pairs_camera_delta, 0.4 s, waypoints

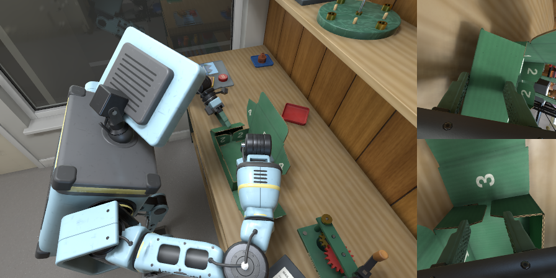R 159 132 835, 9 54 84, -95 30 -9, 49. L 80 -63 1032, 54 84 8, 16 -1 -99, 51. Base. Camera 816, -4 -64 -77

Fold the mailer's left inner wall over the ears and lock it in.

R: position x=-1 y=+6 z=+5 rotation rx=-0.4 ry=-0.5 rz=+0.1 grip=+1 | L: position x=+13 y=+17 z=-42 rotation rx=+1.5 ry=-0.1 rz=-7.9 grip=-1 | base forward=+0 left=+0 turn_left=+0.0
